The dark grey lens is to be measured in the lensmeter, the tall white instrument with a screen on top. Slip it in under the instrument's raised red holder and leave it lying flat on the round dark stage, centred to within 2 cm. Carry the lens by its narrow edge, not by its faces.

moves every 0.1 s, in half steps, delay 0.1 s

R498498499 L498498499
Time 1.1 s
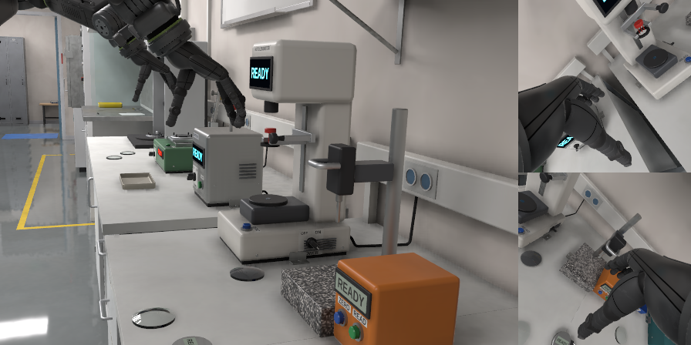C511 R476518453500600500595500532080t513490603i518589604m503590605r489590602l476588586e415445386 L435517574500600500405500468081t513510603i518411604m503411605r489410602l476412586e346452595

Lm500501500
Li498500500m500516499r500509501l500502501
Li496500500m500537488r500536496l502520506
Li496500500m501546468r502553473l505545497
R496500499 Li497500500m502534463r502543457l506551473
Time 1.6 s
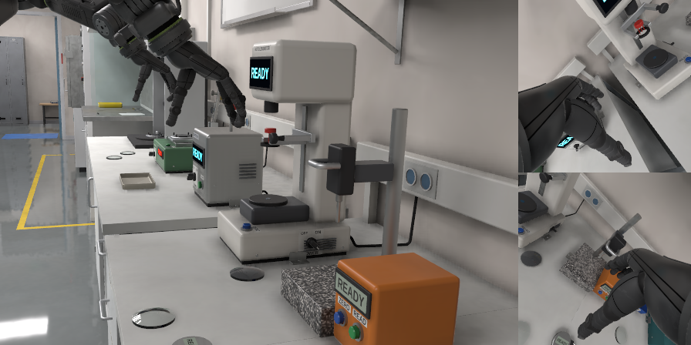C511 R476518453500600500595500532080t513490603i518589604m503590605r489590602l476588586e415445386 L435517574500600500405500468073t513510603i515411604m503439599r489436601l478426591e346452595

Lr502519463l503531461
Ll502509469
Lm500501495l500500489
R498498499 Lm500500496r500499496l501500496
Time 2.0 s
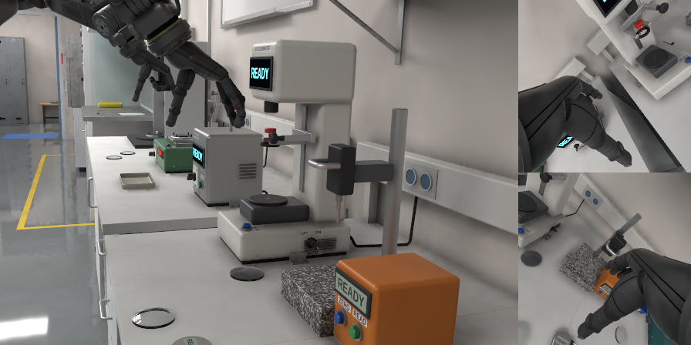C511 R475518453500600500595500532080t513490603i518589604m503590605r489590602l476588586e415445386 L435517574500600500405500468061t513511603i513411604m505464566r491467559l482467553e346452595

R498504499 L496504499
R498516499e503518503 L496518499e503518499
R498536499e503536503 L498536499r500500499e504536500
R498554499e503552503 L498554499e504552500
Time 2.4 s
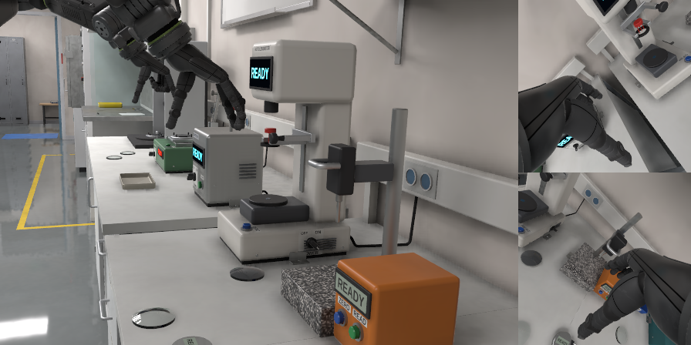C511 R476519453500600500595500532080t513490603i518589604m503590605r489590602l476588586e415446386 L435519574500600500405500468061t513511603i513411604m505463563r491466556l482468551e346453595

R498564499e506558502 L498564499e506558500
R498560499e504556501 L498560499e504556500
R496556499e504556501 L498556499e504554500
R496546499e500552500 L496546499e503552499
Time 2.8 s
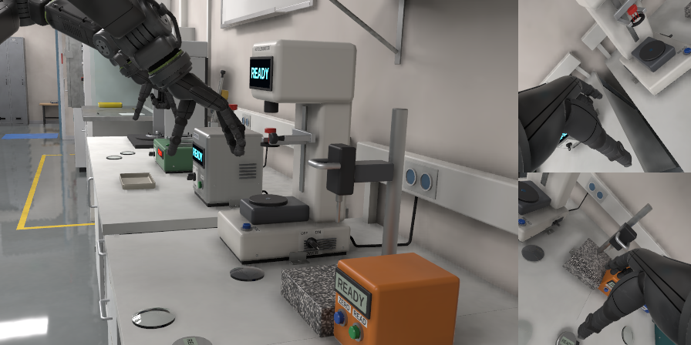C511 R476531453500600500595500532080t513490603i518589604m503590605r489590602l476588586e416457386 L435530574500600500405500468061t513511603i513411604m505463563r491466556l482468551e346464595

R496532499e497544501 L496532499e499544497
hold
L498504499
hold
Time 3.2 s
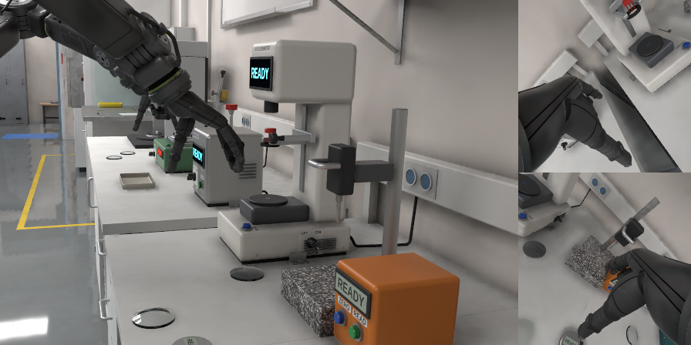C511 R475535453500600500595500532080t513490603i518589604m503590605r489590602l476588586e415463386 L435534574500600500405500468061t513511603i513411604m505463563r491466556l482468550e346469595

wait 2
L497500501
L490498511502498501500
L478496530503496499500
L462494552504492500500e455510511
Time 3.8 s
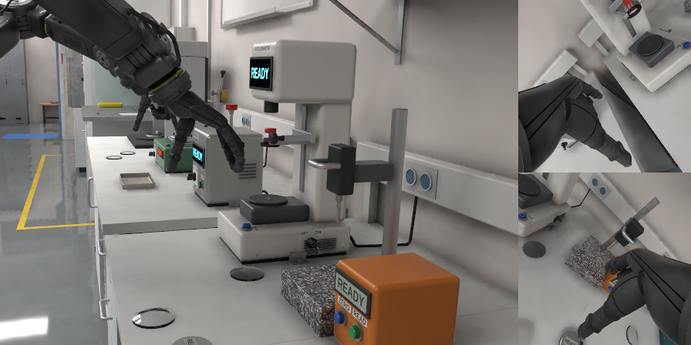C511 R476535453500600500595500532080t513490603i518589604m503590605r489590602l476588586e415463386 L435534574500600500405500468061t513511603i513411604m505463563r491466556l482468550e345470595

L445498578506490500500e435518514
L431506600511488500500e416534518
L420522618515490499500e404562524
L416548622517496500500e402594528
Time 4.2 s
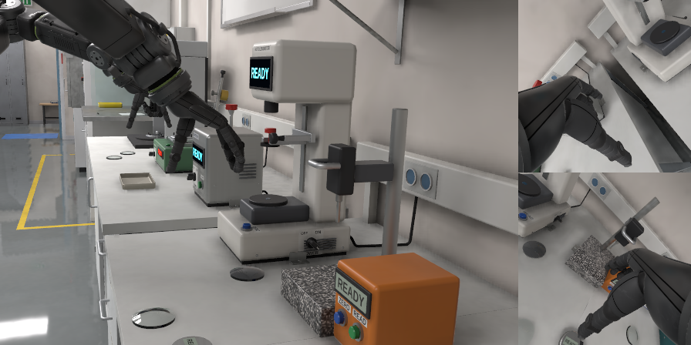C511 R475535453500600500595500532080t513490603i518589604m503590605r489590602l476588586e415463386 L426534589500600504408502462061t513511603i513411604m505463563r491466556l482468550e330476599

L423576610518504503500
L439606578518514504500e434650522
Re503500503 L470628529518528504500e466668517
L512638474519542505500e505680508
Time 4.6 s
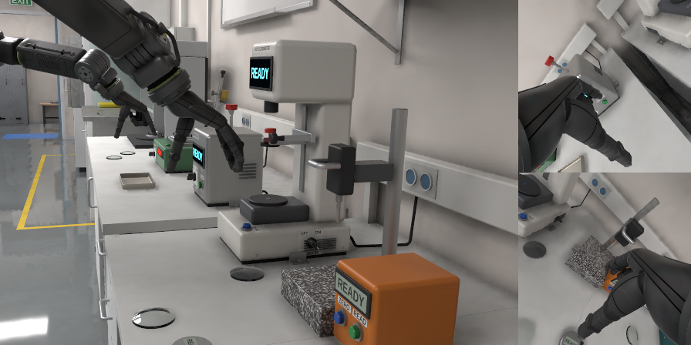C511 R475535453500600500595500532080t513490603i518589604m503590605r489590602l476588586e415463386 L414548607500599513406505465061t513511603i513411604m505463563r491466556l482468550e317499603

L555632420524558505500e549682501
L593614377530568500500e587676490
L619582341536578496500e619650478
L630548318544582491500e639616471
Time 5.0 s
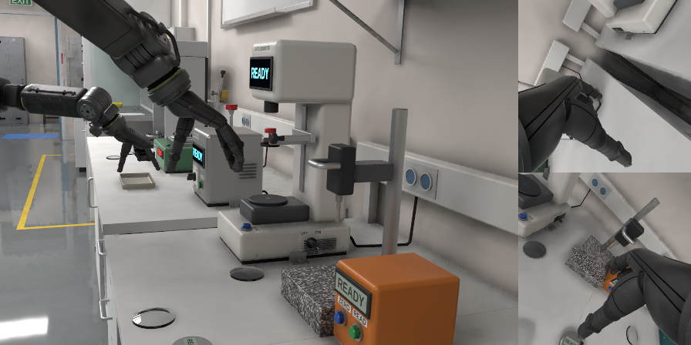C511 R475535453500600500595500532080t513490603i518589604m503590605r489590602l476588586e415463386 L423569595505596526400506498061t513511603i513411604m505463563r491466556l482468550e328529602

L626516306548584486500e648582463
L613492310549580482500e645552460
L593476325550572480500e632528460
L570470351546560481500e614510463
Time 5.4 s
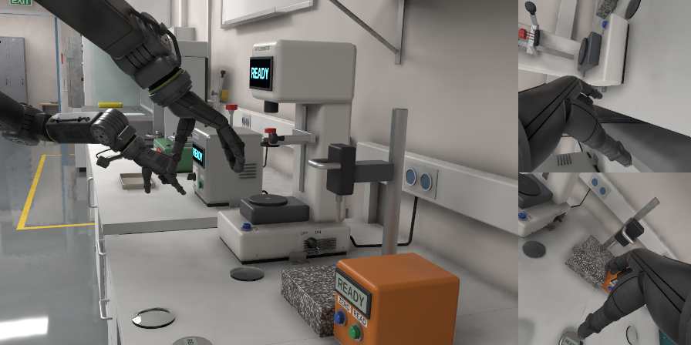C511 R476535453500600500595500532080t513490603i518589604m503590605r489590602l476588586e415462386 L443573568525587542409506541061t513511603i513411604m505463563r491466556l482468550e347539597

L550470382537546482500e588500469
L532476420525532486500e560496477
L516486457514518492500
L504494482
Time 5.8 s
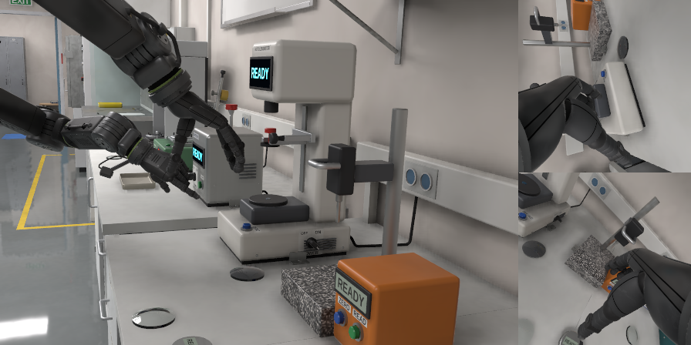C511 R476535453500600500595500532080t513490603i518589604m503590605r489590602l476588586e415463386 L455568545548572550426502568061t513511603i513411604m505463563r491466556l482468550e365540591

hold
L498498499500502500500
hold
hold
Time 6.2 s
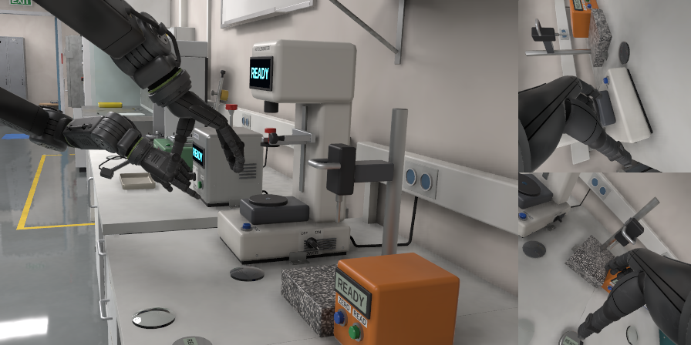C511 R476535453500600500595500532080t513490603i518589604m503590605r489590602l476588586e415463386 L455567544550571550428501569061t513511603i513411604m505463563r491466556l482468550e365540591

L511504481
L527508461
L546514438
L558516424
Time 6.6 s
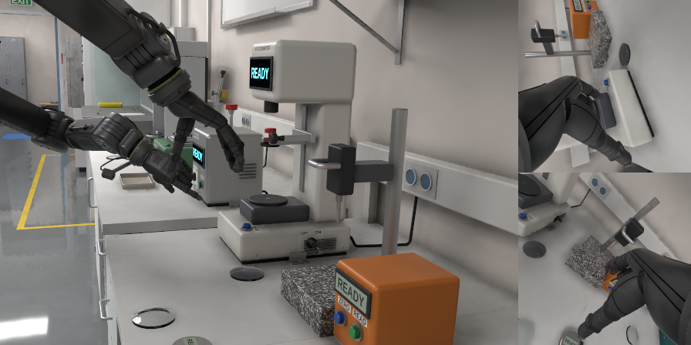C511 R475535453500600500595500532080t513490603i518589604m503590605r489590602l476588586e415463386 L458568540550571550428501570061t513511603i513411604m505463563r491466556l482468550e370542587

L564518413
L566518409
L566520407499500497500
L568524408e569510411
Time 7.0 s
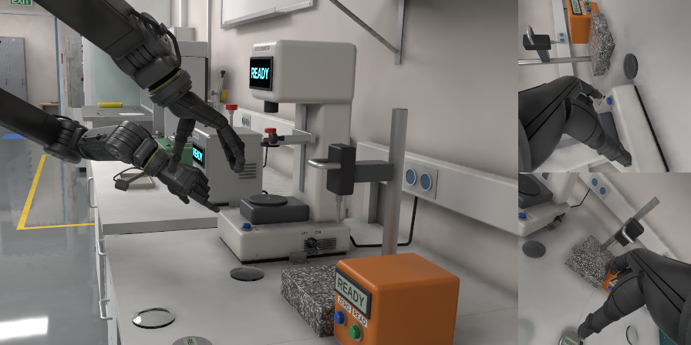C511 R476535453500600500595500532080t513490603i518589604m503590605r489590602l476588586e415463386 L469572526549571550428500569061t513511603i513411604m505463563r491466556l482468550e383546574

L567530412
L567536416
L559544426
L553550437
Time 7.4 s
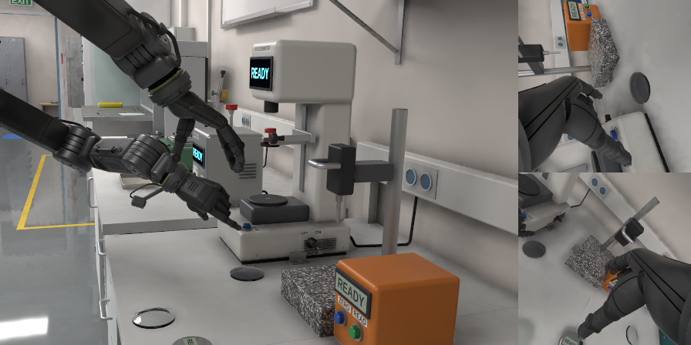C511 R476535453500600500595500532080t513490603i518589604m503590605r489590602l476588586e415463386 L482577511549571550428501569061t513511603i513411604m505463563r491466556l482468550e393548558

L542548451
L530540464
L517524478
hold
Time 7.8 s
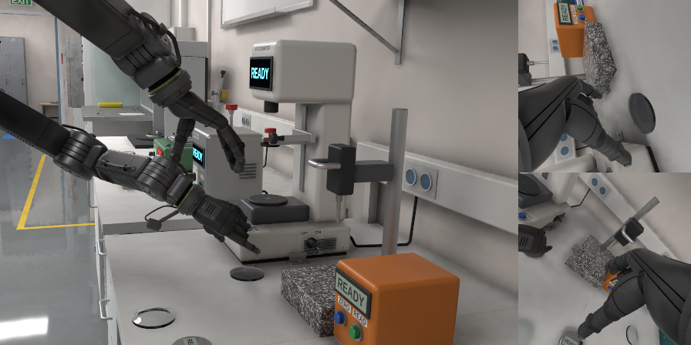C511 R476535453500600500595500532080t513490603i518589604m503590605r489590602l476588586e415463386 L489585503550571550428501569061t513511603i513411604m505463563r491466556l482468550e396549548

hold
L497500501
hold
hold
hold
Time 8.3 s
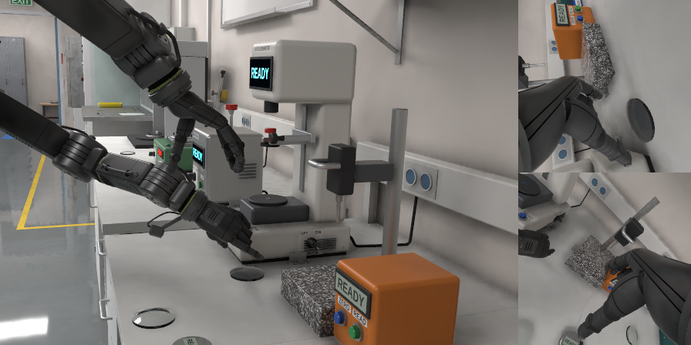C511 R476535453500600500595500532080t513490603i518589604m503590605r489590602l476588586e415463386 L490586502550571550428502570061t513511603i513411604m505463563r491466556l482468550e396549547

hold
L497496503
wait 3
L502512507
L505528515
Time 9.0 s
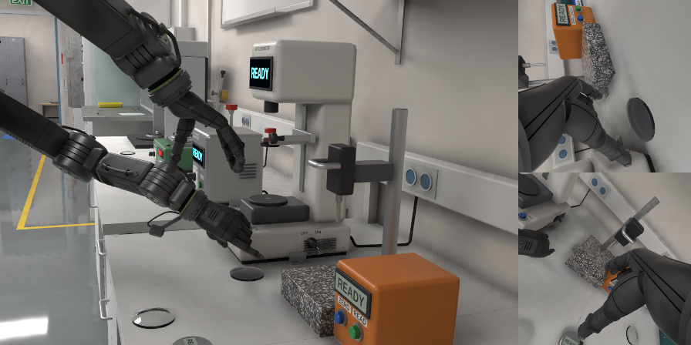C511 R476535453500600500595500532080t513490603i518589604m503590605r489590602l476588586e415463386 L490586502550571550428502570061t513511603i513411604m505463563r491466556l482468550e396549547

L508544520
L509552521
L507550515
L503544510
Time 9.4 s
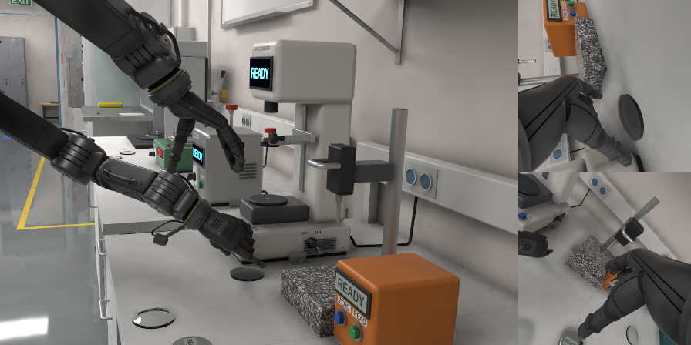C511 R476535453500600500595500532080t513490603i518589604m503590605r489590602l476588586e415463386 L491592505550571550428502570061t513511603i513411604m505463563r491466556l482468550e396551546

L499530504
L497520501
L496510500
hold
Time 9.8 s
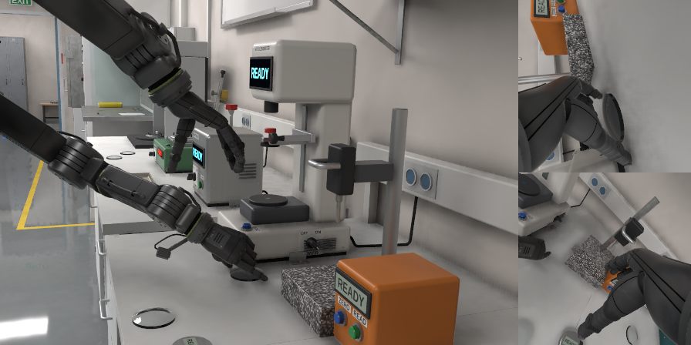C511 R476535453500600500595500532080t513490603i518589604m503590605r489590602l476588586e415463386 L492599506550571550428502570061t511511603i513411604m505463563r491466556l482468550e395552544

hold
Lt503500500
hold
Lt504499500i501500500
Lt503494502i501504502
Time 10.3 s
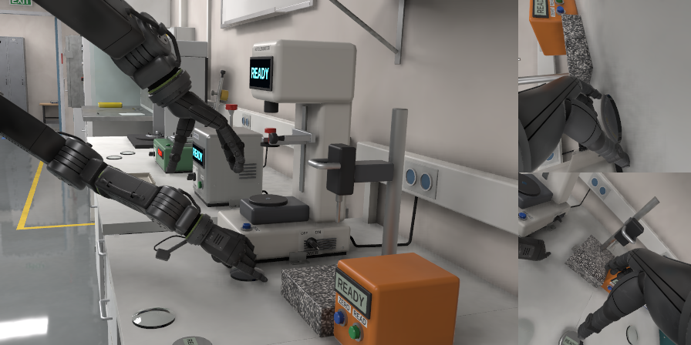C511 R476535453500600500595500532080t513490603i518589604m503590605r489590602l476588586e415463386 L492599505550571550428501569061t510511603i512411604m505463563r491466556l482468550e395553544

Lt503489502i501505502
Li500507502
Lt503492501
Lt504493501i501505501
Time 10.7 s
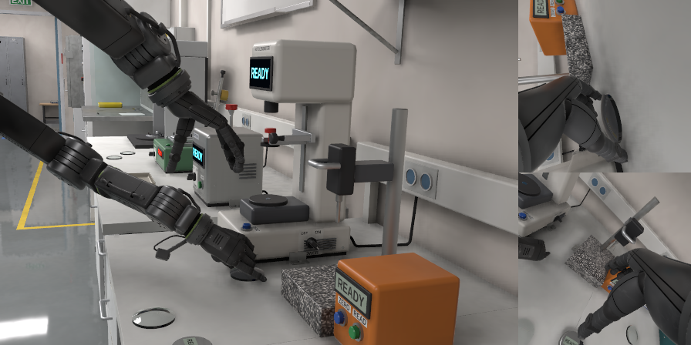C511 R475535453500600500595500532080t513490603i518589604m503590605r489590602l476588586e415463386 L492599505550571550428501570052t509504604i511416605m505463563r491466556l482468550e395553544

Lt503493501i501505500
hold
Lt503494500i501506500
Lt504494501i501507501
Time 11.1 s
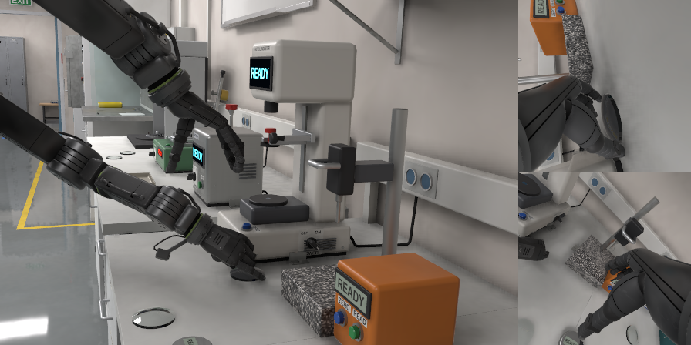C511 R476535453500600500595500532080t513490603i518589604m503590605r489590602l476588586e415463386 L492599505550571550428502570045t508499604i511420605m505463563r491466556l482468550e395553544

Lt504494501i501507501
Lt504498501i501503501
Lt504495501i502505501m500500499r500500499l500499499
Lm500500498r500500498l500500498
L499502504m500500497l500500498
L499500504r500500498l500500498
hold
L499498504
hold
L497498501
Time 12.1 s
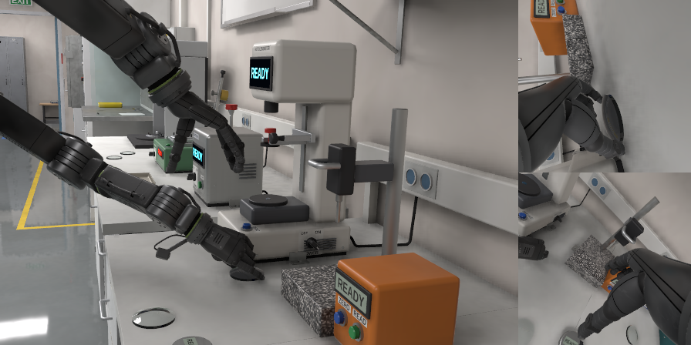C511 R476535453500600500595500532080t513490603i518589604m503590605r489590602l476588586e415463386 L492598506550571550428502570045t510499604i512421605m505463559r492466553l482467548e395552544

L497498501
L497496501
L497492501
L497486501
L497478501t501495500m500500499r500499499
L497474501t499495500
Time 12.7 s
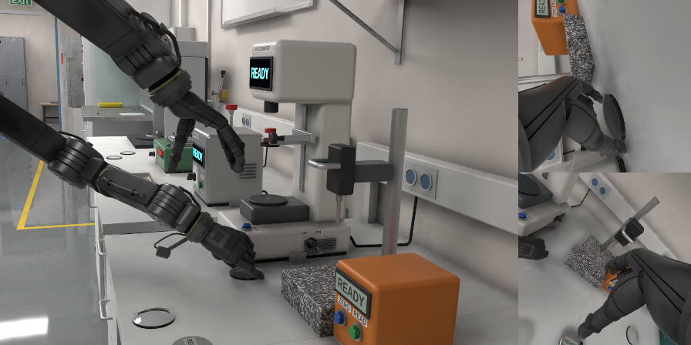C511 R476535453500600500595500532080t513490603i518589604m503590605r489590602l476588586e415463386 L492597506550571550428502570044t512499605i513421605m505463559r492466553l482467548e395552545

L497470501
L497472501
hold
hold
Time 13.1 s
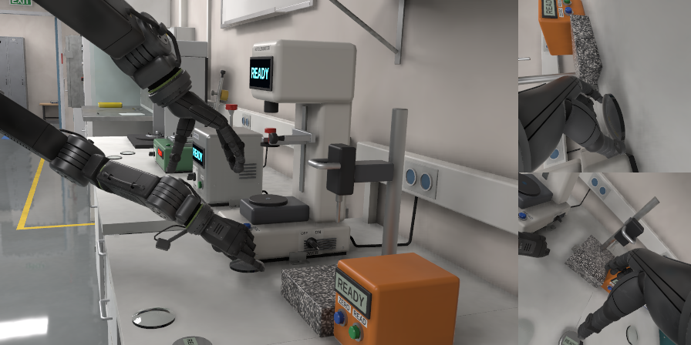C511 R476535453500600500595500532080t513490603i518589604m503590605r489590602l476588586e415463386 L492593506550571550428502570044t511499604i513421605m505463559r492465552l482467547e395551546

hold
hold
L497484501500502500500e506488507
L496468500e508482514
L493450502500504500500
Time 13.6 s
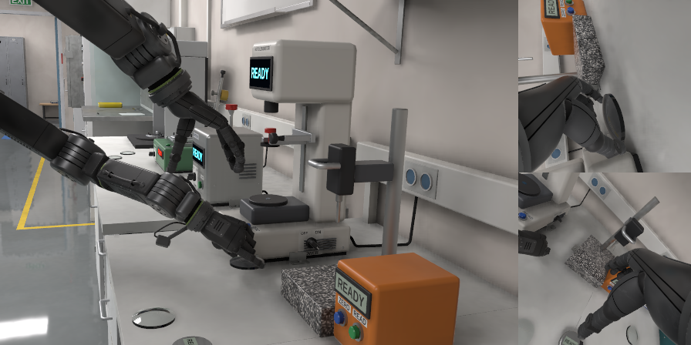C511 R476535453500600500595500532080t513490603i518589604m503590605r489590602l476588586e415463386 L492591506550571550429502570044t511499604i513421605m505463559r492465552l482467547e396549547

L487438500500506500500
L480424501500508500500
L470416506500508500500
L461414530500508500500
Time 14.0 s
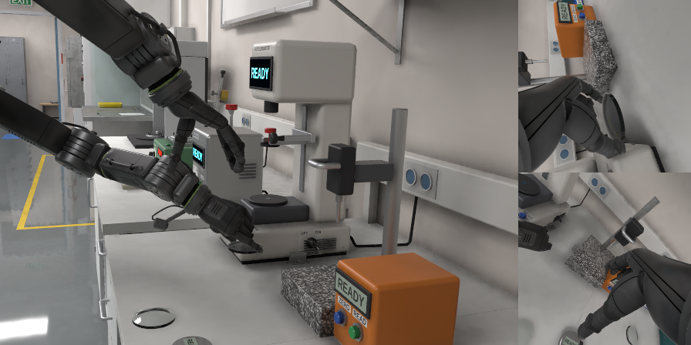C511 R476535453500600500595500532080t513490603i518589604m503590605r489590602l476588586e415463386 L490580505552571548431502572044t511499604i513421605m505463559r492465552l482467547e397546553

L454420555500510500500
L457432582500510500500
L466444598500510500500
L487462608500510500500
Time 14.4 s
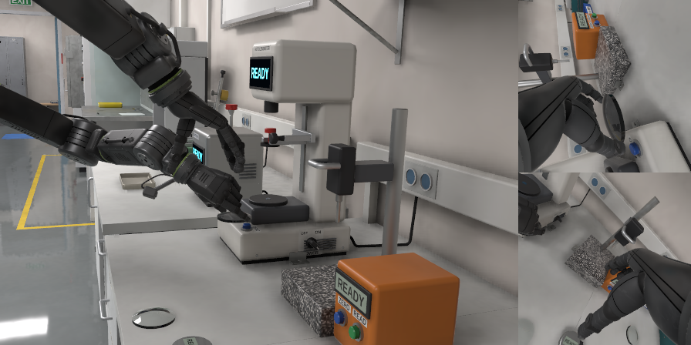C511 R476535453500600500595500532080t513490603i518589604m503590605r489590602l476588586e415463386 L484569512555570545435502576044t511499604i513421605m505463559r492465552l482467547e393542564

L511476613500510500500e468460569
L534490611500510500500
L550498606500508500500
L560504591
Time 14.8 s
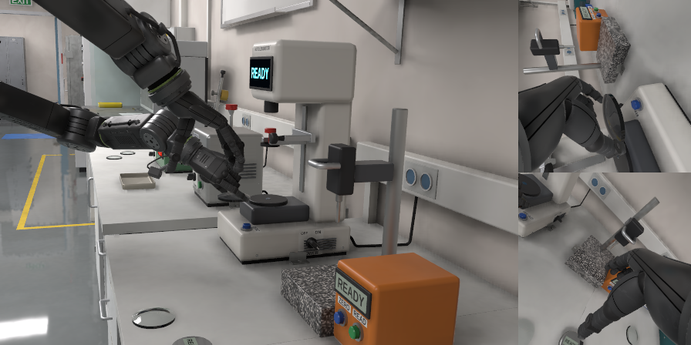C511 R476535453500600500595500532080t513490603i518589604m503590605r489590602l476588586e415463386 L486564533557570542440501580043t511498604i513422605m505463559r492465552l482467547e387535577

L564504575t502498500i500503500
L559506558t502498500
L554506544t501498500i499503500m500500504r500501503l500500503
L537508527t500497500i499504500
